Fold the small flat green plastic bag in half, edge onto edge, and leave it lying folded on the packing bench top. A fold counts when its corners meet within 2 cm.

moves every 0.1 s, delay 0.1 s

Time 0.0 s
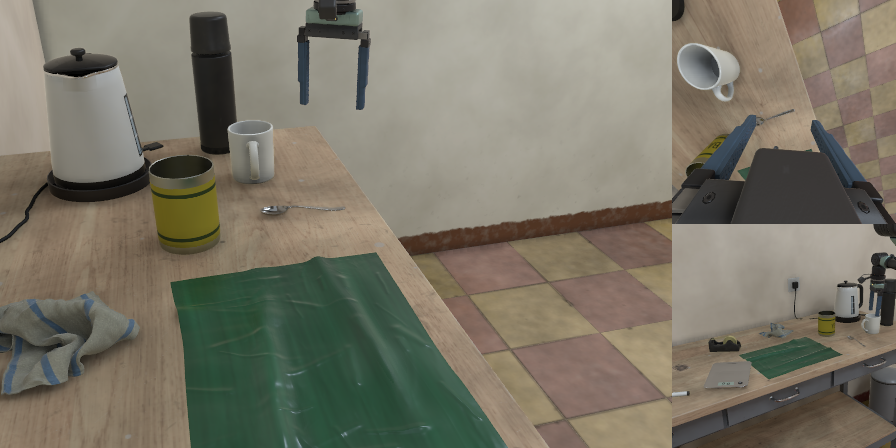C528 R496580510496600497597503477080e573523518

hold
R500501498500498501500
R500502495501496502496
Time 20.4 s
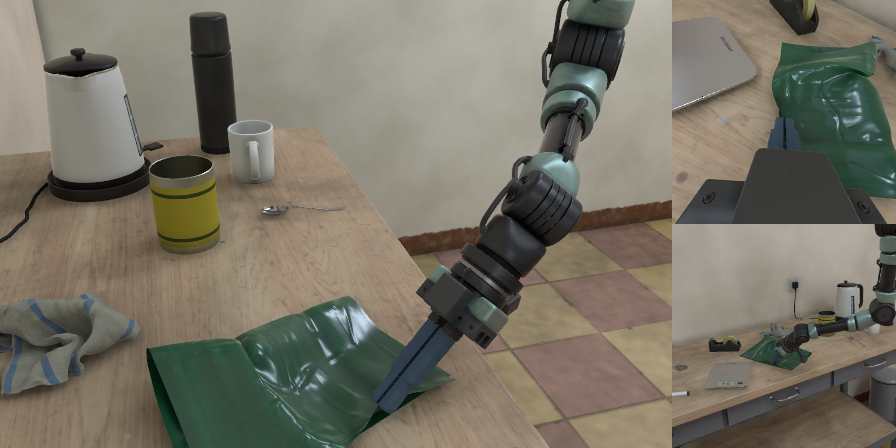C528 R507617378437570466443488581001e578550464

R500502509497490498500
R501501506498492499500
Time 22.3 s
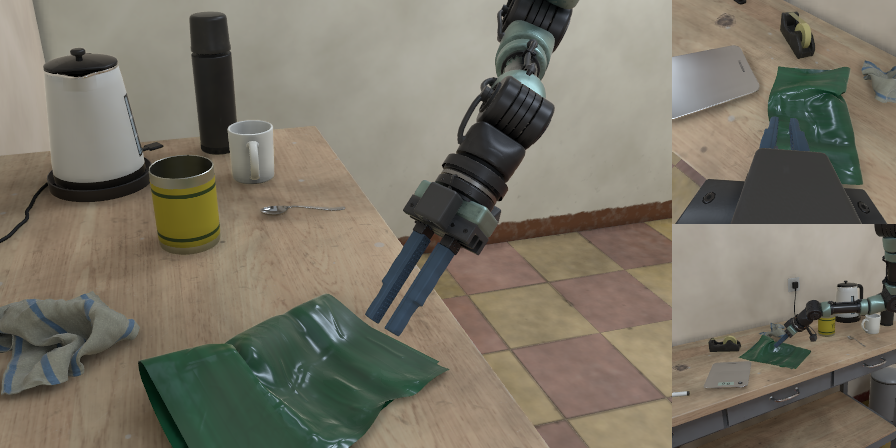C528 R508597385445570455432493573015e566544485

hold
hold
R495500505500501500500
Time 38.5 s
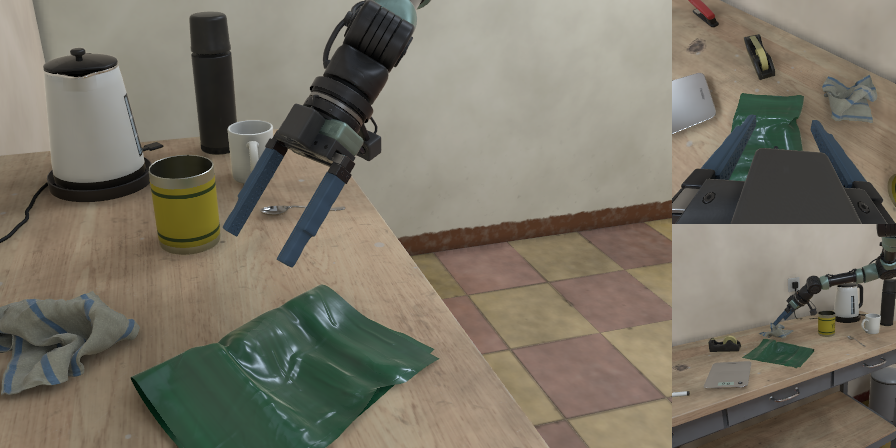C528 R476582398449572453432500573080e536519496

hold
hold
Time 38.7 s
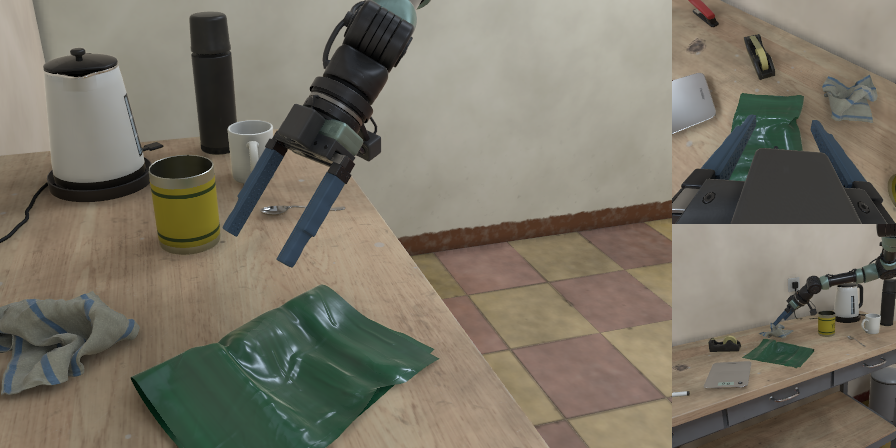C528 R476582398449572453432500573080e536519496

hold
hold
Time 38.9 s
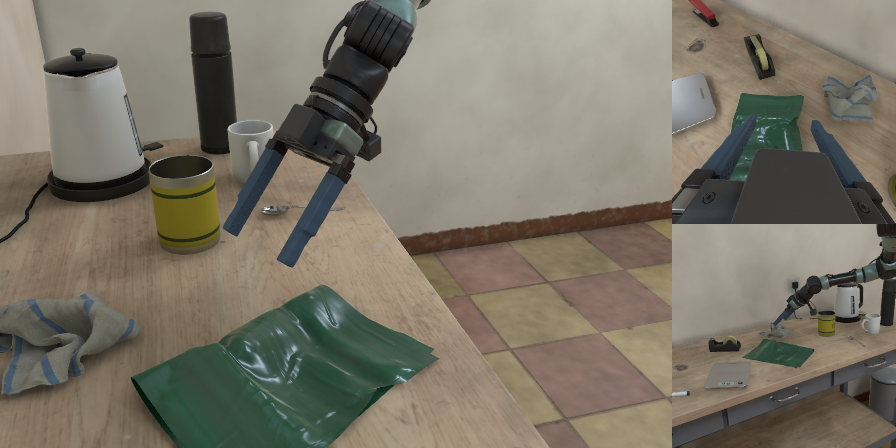C528 R476582398449572453432500573080e536519496

hold
hold
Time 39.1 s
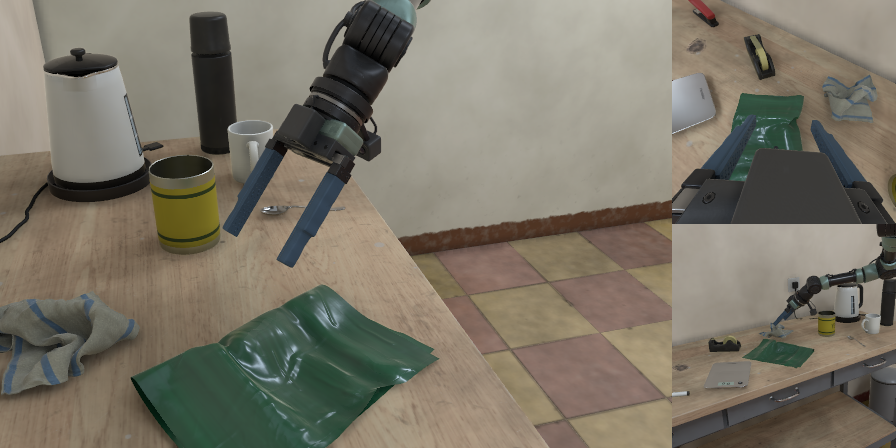C528 R476582398449572453432500573080e536519496

done
